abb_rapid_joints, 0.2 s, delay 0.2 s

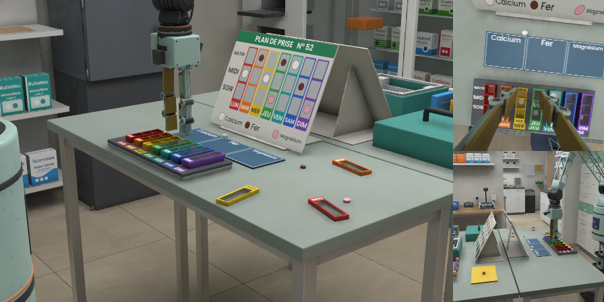R joints -26 49 107 0 24 29, 710 338 78, 1 0 -100, -4 -100 0, 60. Torso joints 262. Base. Camera -242 -1112 546, 58 76 -30, 79 -61 -1
MoveAbsJ [-26.4,48.7,106.5,0.0,24.2,28.8], vmax, fine, tool0;
g_MoveTo 60.0;
Set_torso [261.9];
Set_base [0.0,0.0,0.0];

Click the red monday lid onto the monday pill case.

MoveAbsJ [-19.2,47.2,111.2,-0.2,21.5,24.1], vmax, fine, tool0;
g_MoveTo 123.7;
Set_base [0.0,0.1,0.0];
